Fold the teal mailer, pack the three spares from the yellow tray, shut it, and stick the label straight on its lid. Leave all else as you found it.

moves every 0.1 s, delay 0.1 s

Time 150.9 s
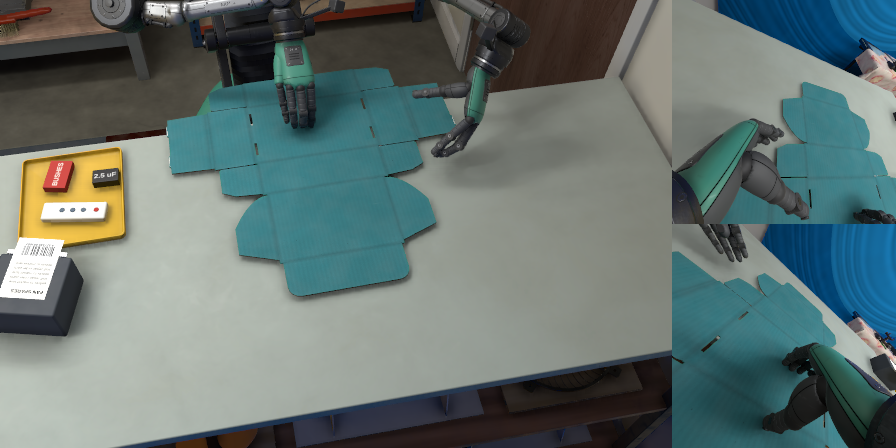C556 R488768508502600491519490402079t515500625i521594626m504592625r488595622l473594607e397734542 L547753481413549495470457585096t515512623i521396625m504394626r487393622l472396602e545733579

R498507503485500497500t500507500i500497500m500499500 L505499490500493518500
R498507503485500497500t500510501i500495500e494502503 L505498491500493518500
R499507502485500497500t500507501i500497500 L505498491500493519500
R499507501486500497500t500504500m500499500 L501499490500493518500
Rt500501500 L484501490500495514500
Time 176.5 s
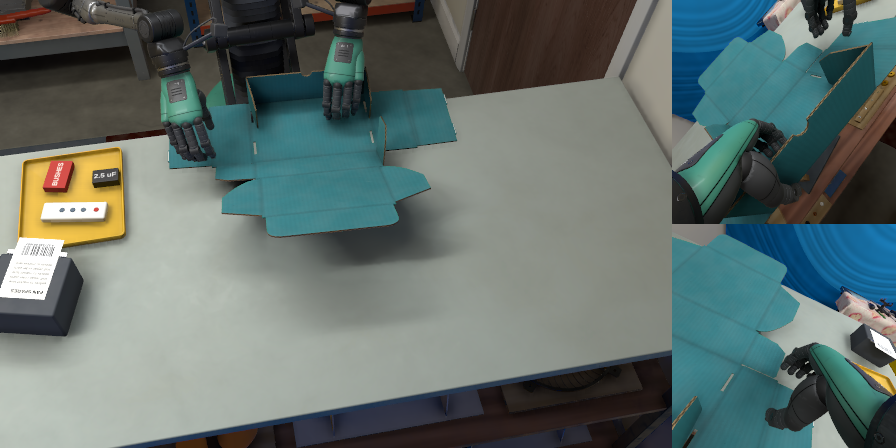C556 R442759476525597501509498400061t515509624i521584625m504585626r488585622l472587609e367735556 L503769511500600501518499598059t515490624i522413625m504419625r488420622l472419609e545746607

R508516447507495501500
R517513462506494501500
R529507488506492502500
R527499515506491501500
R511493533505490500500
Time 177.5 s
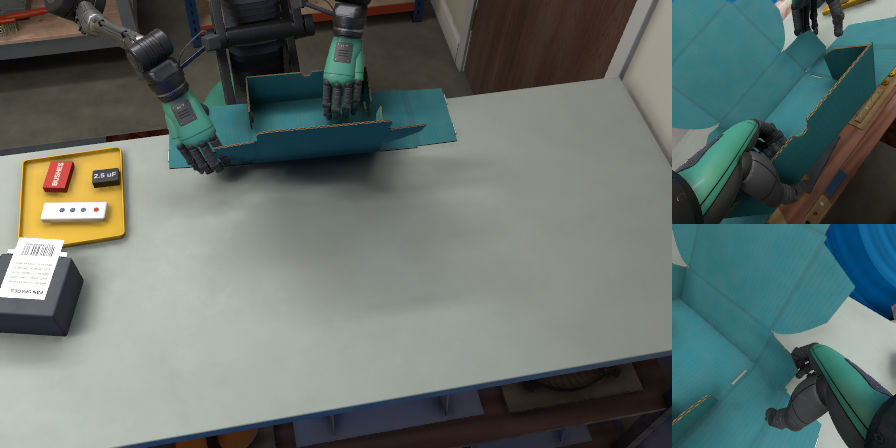C556 R448760476522595524541514410062t515509624i521585625m504585626r488585622l472587609e373733548 L503769511500600501518499598059t515490624i522413625m504419625r488420622l472419609e545746607

R516495510492485492500
R525496502490491492500
R535500495488498494500
R539504491489507497500i501501501
R536509492493513500500
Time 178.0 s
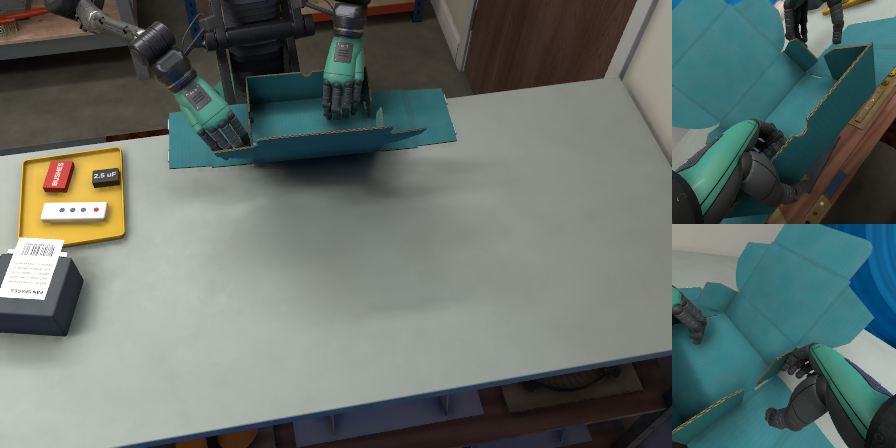C556 R458757480529595514557494418060t515509624i520582625m504585626r488585622l472587609e373736552 L503769511500600501518499598059t515490624i522413625m504419625r488420622l472419609e545746607

R531513494497517502500
R528515495498519503500i501502500
R522512495499516503500
R512509496m500501500
R505507496500503501500i500500499
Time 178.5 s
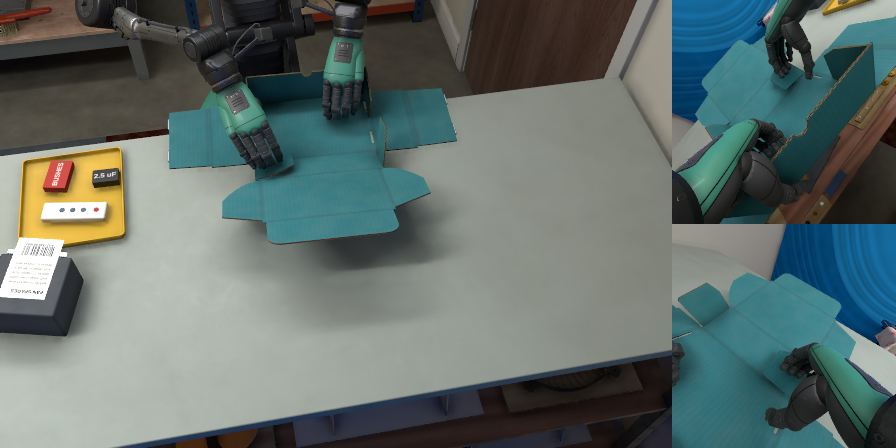C556 R473763477528596500534489407060t515509624i522584626m504584625r488585622l472587609e387741552 L503769511500600501518499598059t515490624i522413625m504419625r488420622l472419609e545746607

R503507496500502501500
R501497499500497501500t500506500i499496500m500495500r500494500l500495500
R498479504500489502500t500511500i499491500m500489500r500489500l500489500
R496465508500484503500t500512500i500488500m500489500r500488500l500489500
R495460509501482504500t500504500i500498500m500499500r500495500l500495500
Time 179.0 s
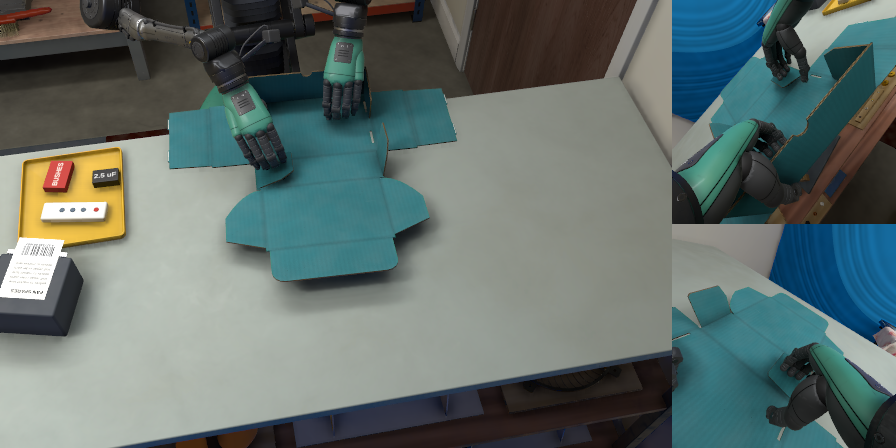C556 R474759477526597501541490409047t515516624i521578625m504576625r488577622l472579609e387739549 L503769511500600501518499598059t515490624i522413625m504419625r488420622l472419609e545746607

R495466507500481504500t501515497i500492499m500497499r500496500l500497500
R497475503498481504500t502528492i499486497m500493498
R497485500496482504500t503536487i499480495m501489497
R497491498495483504500t499493502i500502501m500501501
R496495497494483504500t498479506m500504502
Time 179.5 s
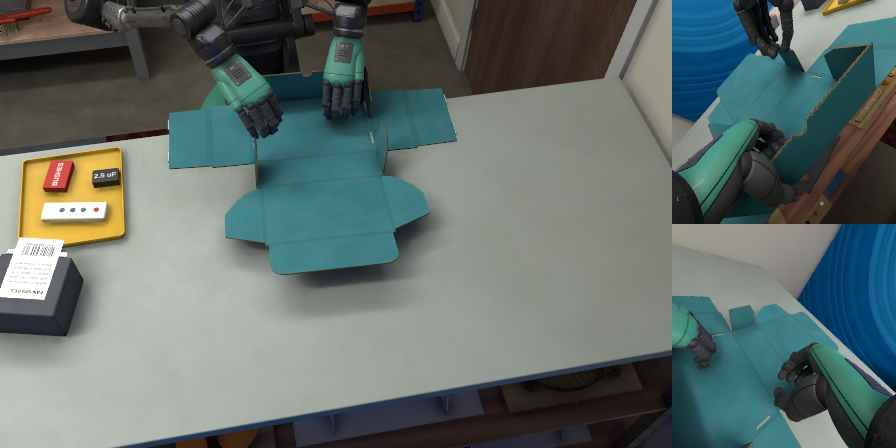C556 R471746480518598504566491425006t517543618i520562623m504568623r488572622l472574609e384733543 L503769511500600501518499598059t515490624i522413625m504419625r488420622l472419609e545746607

R497497497494483504500i501511503
R497497496494483504500
R497498496493483504500
R497498496493483504500
R497499496493483504500
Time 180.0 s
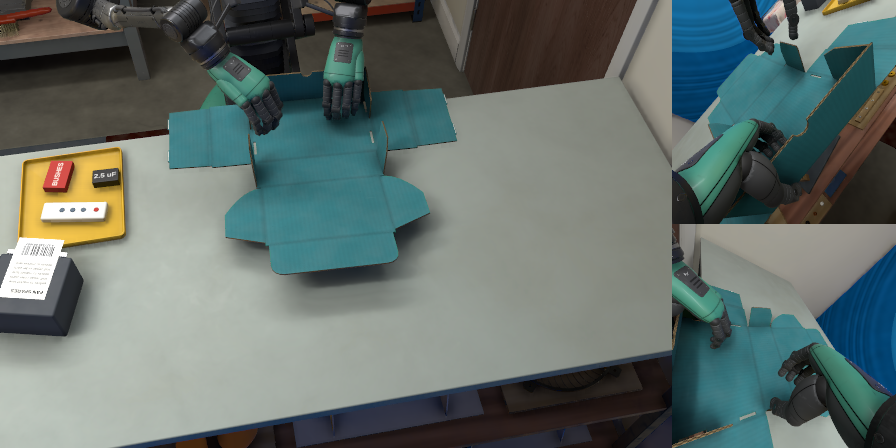C556 R469744479511599497586489450033t515523624i521571625m504572625r488572622l472574609e382729540 L503769511500600501518499598059t515490624i522413625m504419625r488420622l472419609e545746607

R497498496494483504500
R497499496494483504500
R496499496493483504500
R496499496493483504500
R497499496493483504500
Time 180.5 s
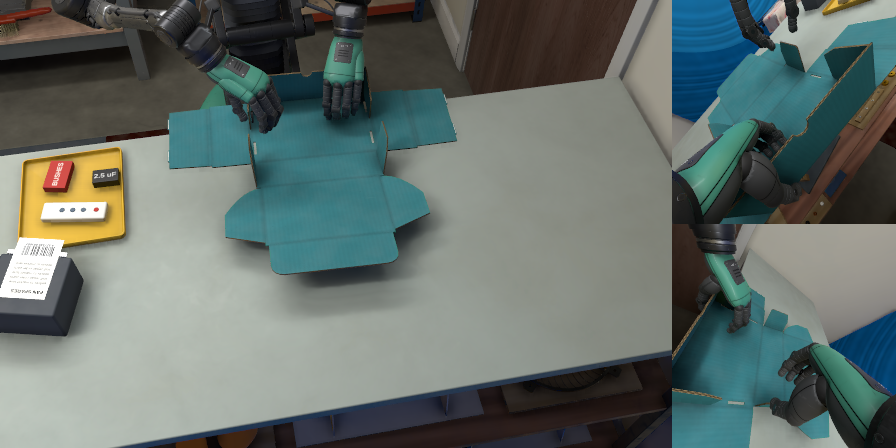C556 R467743477506599487597492479034t515523624i521571625m504572625r488572622l472574609e382725537 L503769511500600501518499598059t515490624i522413625m504419625r488420622l472419609e545746607

R497499496493483504500
R496500496493483504500
R496499496494483504500
R497500496495487503500
hold
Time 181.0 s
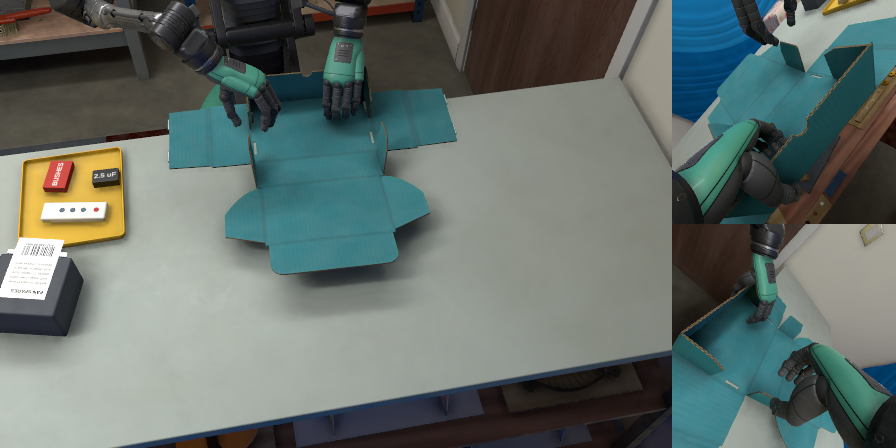C556 R465742475504597476599498510034t515523624i521571625m504572625r488572622l472574609e382722535 L503769511500600501518499598059t515490624i522413625m504419625r488420622l472419609e545746607

R500500498499498500500
hold
hold
hold
R500513496501502500500t500505500i500495500m500495500r500495500l500495500
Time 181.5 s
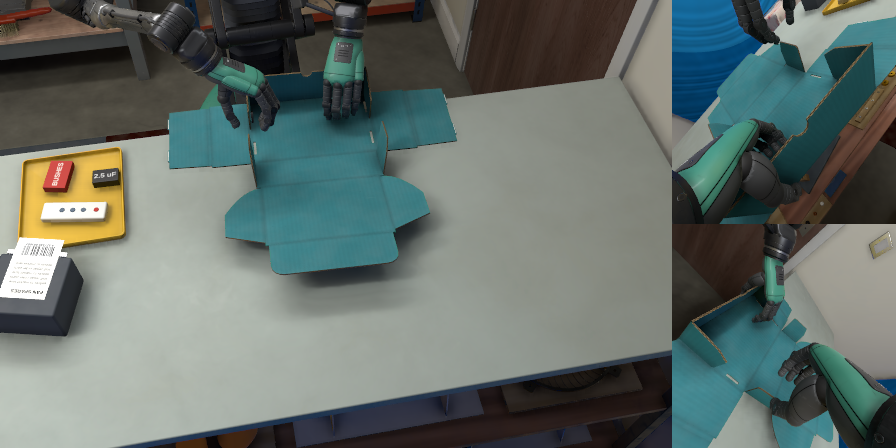C556 R465742474505596473599500517034t515523624i521571625m504572625r488572622l472574609e383721534 L503769511500600501518499598059t515490624i522413625m504419625r488420622l472419609e545746607

R499526492501503501500
R499531491501503501500i500495500m500495500r500495500l500495500
R500527492501502500500t500504500i500495500m500495500r500495500l500494500
R500523493i500495500m500495500r500495500l500494500
R500518494t500503500i500495500m500495500r500495500l501494500
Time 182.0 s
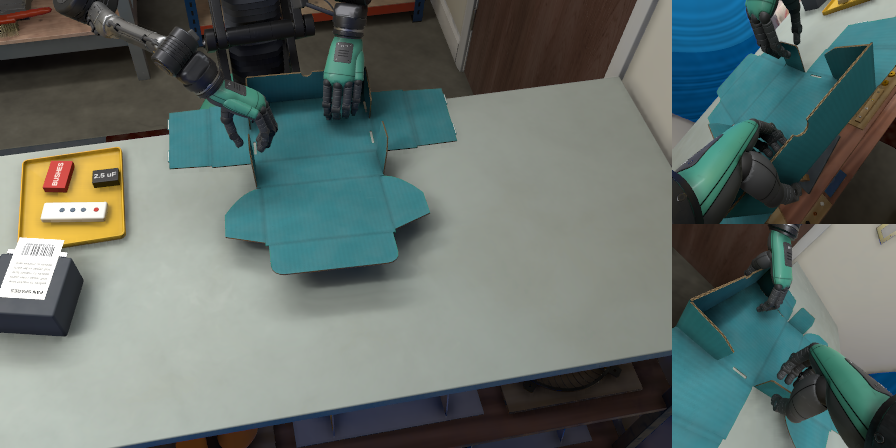C556 R464753471503597475599500513021t515528624i521564625m504565625r488565622l472567610e384724536 L503769511500600501518499598059t515490624i522413625m504419625r488420622l472419609e545746607

R500511497t500503500i500495500m500495500r500494500l501494500
Rt500503500i500495500m500495500r500495500l500494500
R501501499t500504500i500494500m500495500r500494500l500494500
Rt500504500i500494500m500495500r500494500l500494500
Rt500504500i500494500m500495500r500494500l500495500
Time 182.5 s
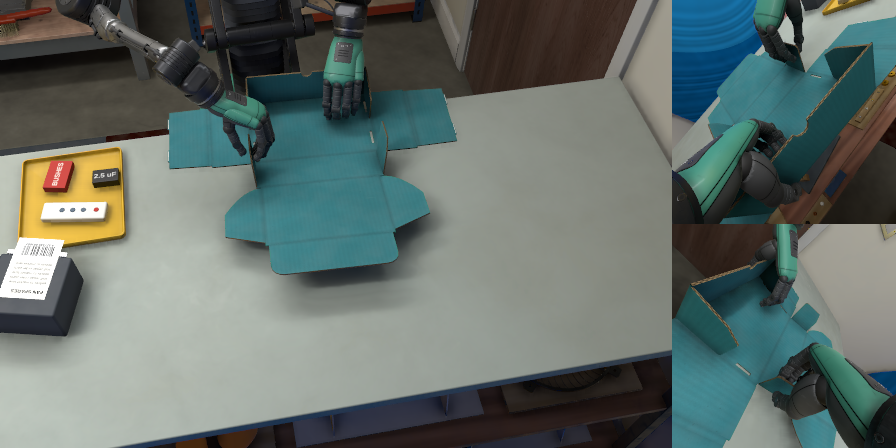C556 R464757470503597475599500513009t515533624i521556626m504557625r488556622l472557610e384725537 L503769511500600501518499598059t515490624i522413625m504419625r488420622l472419609e545746607

R500500501499500500500t500504500i500495500m500495500
R500500507497497500500t500504500m500496499
R499501515494494499500t500501500m500499500r500498500l500498500 L501507501
R499502519492492498500t501506498i499495498m500499499r500495500l500496500e480505511 L501505501
R499505519492492498500t502511496i499493497m500498499 L501503501
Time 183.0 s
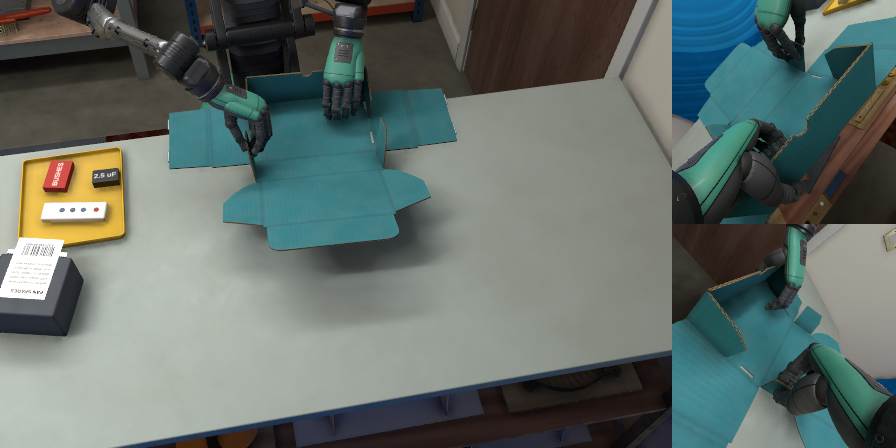C556 R464757474506595469598500518001t515536625i521552626m504552625r488551622l472553610e382726538 L503769511500600501518499598059t515490624i522413625m504419625r488420622l472419609e545746607

R499508518492491498500t502515494i499492496m500497498 L500503501503499499500
R500511517491491498500t502514495r501497498 L499503502502497500500
R501513515489495497500i499491497m500497499r501497498 L499503502502496500500
R502516513488500496500i499490496 L498503502502496500500
R503518511486505496500i500489496r500499500 L498503502502496499500
